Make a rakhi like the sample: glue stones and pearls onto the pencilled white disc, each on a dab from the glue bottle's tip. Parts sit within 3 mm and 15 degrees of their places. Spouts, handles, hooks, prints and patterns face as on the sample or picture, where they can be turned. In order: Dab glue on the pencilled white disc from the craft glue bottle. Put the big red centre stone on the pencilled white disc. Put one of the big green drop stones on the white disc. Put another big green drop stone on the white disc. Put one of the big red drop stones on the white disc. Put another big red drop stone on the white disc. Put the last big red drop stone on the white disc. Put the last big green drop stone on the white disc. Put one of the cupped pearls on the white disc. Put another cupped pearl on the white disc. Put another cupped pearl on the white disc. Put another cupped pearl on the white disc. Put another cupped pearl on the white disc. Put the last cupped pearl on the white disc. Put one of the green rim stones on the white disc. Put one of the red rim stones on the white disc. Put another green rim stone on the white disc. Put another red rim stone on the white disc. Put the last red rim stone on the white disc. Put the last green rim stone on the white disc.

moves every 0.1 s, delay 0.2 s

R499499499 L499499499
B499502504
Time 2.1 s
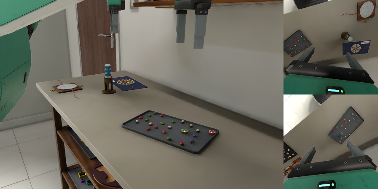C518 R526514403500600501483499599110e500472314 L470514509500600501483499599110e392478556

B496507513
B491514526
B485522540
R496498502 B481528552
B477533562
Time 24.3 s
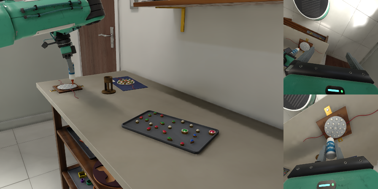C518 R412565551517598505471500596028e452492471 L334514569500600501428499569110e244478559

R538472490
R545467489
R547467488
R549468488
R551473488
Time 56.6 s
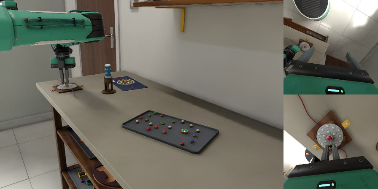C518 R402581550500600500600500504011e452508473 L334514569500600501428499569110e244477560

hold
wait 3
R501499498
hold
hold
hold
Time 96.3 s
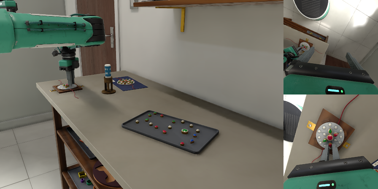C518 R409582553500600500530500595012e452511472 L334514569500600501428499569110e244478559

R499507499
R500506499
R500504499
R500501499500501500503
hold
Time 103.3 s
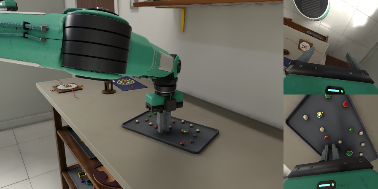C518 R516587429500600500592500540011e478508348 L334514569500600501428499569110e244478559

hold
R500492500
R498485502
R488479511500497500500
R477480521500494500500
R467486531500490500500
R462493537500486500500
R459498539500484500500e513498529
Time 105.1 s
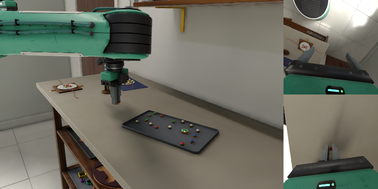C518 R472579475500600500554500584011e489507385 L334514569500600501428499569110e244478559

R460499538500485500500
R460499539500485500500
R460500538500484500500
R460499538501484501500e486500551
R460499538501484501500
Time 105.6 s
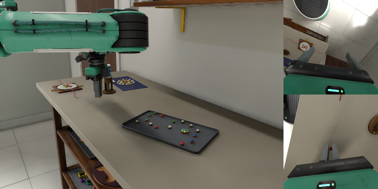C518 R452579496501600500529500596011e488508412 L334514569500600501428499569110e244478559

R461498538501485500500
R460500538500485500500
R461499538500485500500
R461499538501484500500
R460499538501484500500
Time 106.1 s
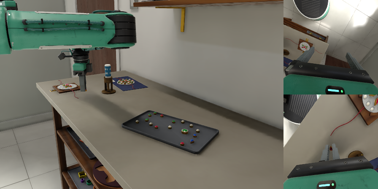C518 R431579517500600500501500600011e479509439 L334514569500600501428499569110e243477559

R460499538501484500500
R461499538501485500500
R461499538501485500500
R463499535501484500500
R468500531501484500500
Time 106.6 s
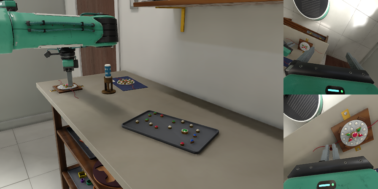C518 R411579538500600500473500596011e463510462 L334514569500600501428499569110e243477559

R477503522501486500500
R486506512500488500500
R494507504500492500500
R499506501
R500504499
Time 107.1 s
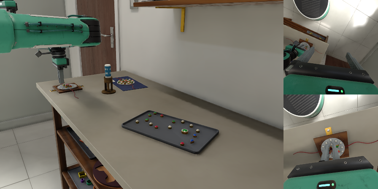C518 R397580552500600500451500587011e448512476 L334514569500600501428499569110e244477559

R500501499
hold
hold
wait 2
R501499497
hold
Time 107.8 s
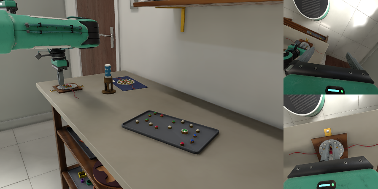C518 R396583553500600500446500584011e447514476 L334514569500600501428499569110e244477559

hold
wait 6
R500500498
R499502498
R499504498
R500505498
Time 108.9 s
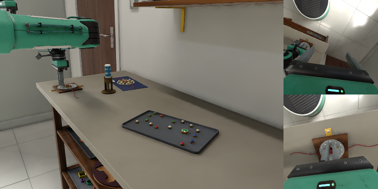C518 R397583552500600500446500584011e447514476 L334514569500600501428499569110e244477559

R500505498
R500504498
R500503499
R500502499500500500503
hold
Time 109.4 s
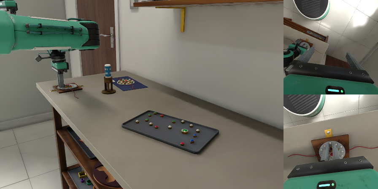C518 R396586552500600500447500584011e447515476 L334514569500600501428499569110e244477559

hold
hold
R501493498
R503487496
R514483487
R526483476501499500500
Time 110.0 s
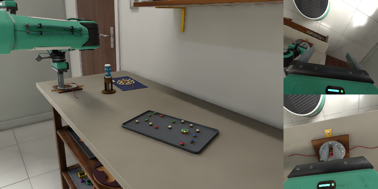C518 R397585552500600500446500584014e447515476 L334514569500600501428499569110e244477559

R537488467501498500500
R540495463500497501503
R542499462499497500500
R541500462499497500500
R541499462499497500500
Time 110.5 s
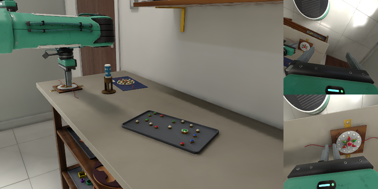C518 R410579540500600501444499583014e462511463 L334514569500600501428499569110e244477559

R541499462500497500500e529495459
R542499461500497500500e527494457
R542500461499497500500
R541499462499496500500
R541499462500496500500
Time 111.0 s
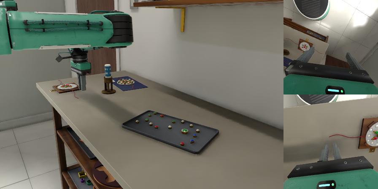C518 R433580518500600501439500580017e478508441 L334514569500600501428499569110e243478559

R541499462500497500500
R542500462500497500500
R542500462500497500500
R541500462499497500500e509495454
R541499462499497500500
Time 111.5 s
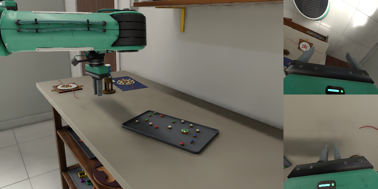C518 R454580499500600501434499575017e487508416 L334514569500600501428499569110e243478559

R541499463500497500500
R541499462500497500500
R541500462500497500500
R541500462500497500500
R541499463500497500500
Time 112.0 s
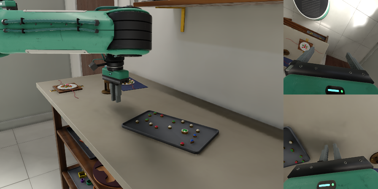C518 R475580479500600501430499572017e489506391 L334514569500600501428499569110e243478559

R541499463499497500500e496498466
R541500463499497499500e494497469
R537501466500497499500e494499472
R531503471500497500500e495501478
R522507480500497500500
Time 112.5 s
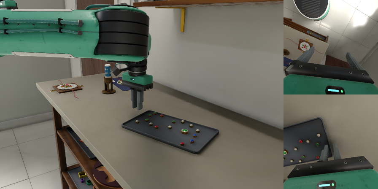C518 R494580461500600500427500568017e486506370 L334514569500600501428499569110e243478559

R513508489
R504506495500498499500
hold
R499499499500500500500
hold
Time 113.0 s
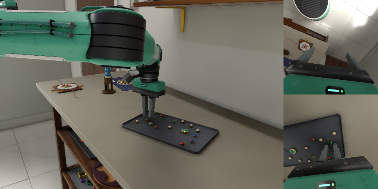C518 R504583452500600500424500565017e484507363 L334514569500600501428499569110e244478559

hold
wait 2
R499499500
R499500501
hold
hold
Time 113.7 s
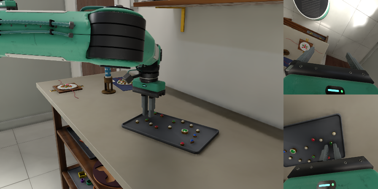C518 R504583452500600500424500565017e484507363 L334514569500600501428499569110e244478559

R499499499
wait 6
R499504499
R499509499500501500500
R499510499
R499507500
R499504500
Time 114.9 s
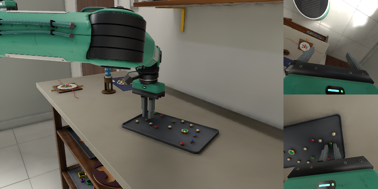C518 R504584452500600500424500565017e484508364 L334514569500600501428499569110e244478559

R499501499500500500492
R499500499500501500500
hold
R499499500500501500500
hold
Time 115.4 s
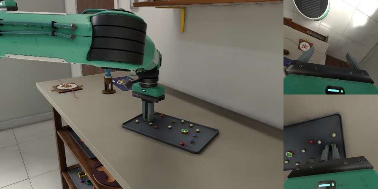C518 R504587452500600500424500566012e484509364 L334514569500600501428499569110e244478559

R500499499
R500499499
hold
hold
R499492499
R497484501
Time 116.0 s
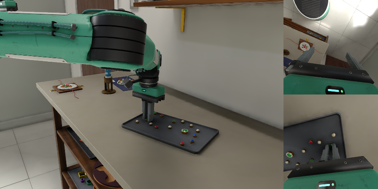C518 R504587452500600500425500566011e484509364 L334514569500600501428499569110e244478559

R488479512500501499500
R477479525
R466486536500502500500e509495532
R462494540500503500500e508497539
R460499542500503500500e507498544
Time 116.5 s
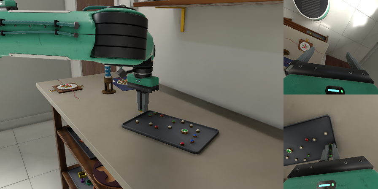C518 R498579459500600500426500567011e485507367 L334514569500600501428499569110e244478559

R460500542500503500500e506500546
R459499542500503500500e504501547
R459499542501503500500e501501549
R460499542501503500500
R460498542500503500500
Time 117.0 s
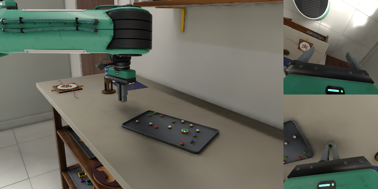C518 R478579482500600500430501571011e489506389 L334514569500600501428499569110e244478559

R460499542500503500500
R460499542501503500500
R460499542501503500500e487500553
R460499542501503500500
R460499542500503500500
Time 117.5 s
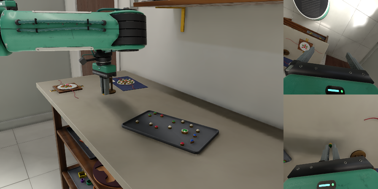C518 R458579504500600500434500575011e487507415 L334514569500600501428499569110e243478559

R460499542500503501500
R460499541501503500500
R460499541501503500500
R460499541501503500500
R461498542501503500500
